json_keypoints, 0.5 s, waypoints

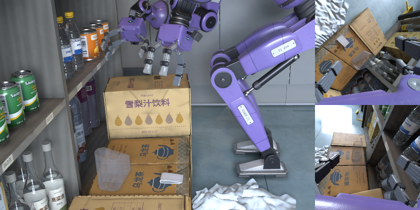R 532 228 560, 18 83 -52, 98 -19 3, 128. L 343 490 545, 22 46 -86, 34 79 51, 128. Camera 197 1631 916, 14 -92 -36, -99 -13 -6
{"right": {"points": [510.6, 128.2, 622.8, 459.9, 242.3, 557.4, 605.0, 213.8, 562.6]}, "left": {"points": [316.3, 434.0, 648.2, 368.1, 547.9, 583.2, 317.0, 431.6, 507.2]}}

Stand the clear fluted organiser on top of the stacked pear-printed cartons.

{"right": {"points": [510.4, 257.3, 617.1, 451.9, 359.6, 539.7, 598.3, 338.9, 542.9]}, "left": {"points": [288.6, 455.0, 622.0, 378.8, 552.0, 573.7, 307.3, 460.0, 482.4]}}
